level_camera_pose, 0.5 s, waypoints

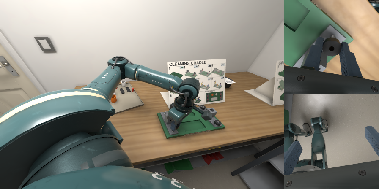R 435 138 -134, 0 100 0, 65 0 -76, 110. L 159 388 269, 0 100 0, -79 0 -62, 29. Base. Head 49 37. Camera 460, 0 60 80, 100 0 0
R609535217500600500565500424110 L540597317500600500421500438029 B500500500 E500500

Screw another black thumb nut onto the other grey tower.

L539598317501600499421500438023
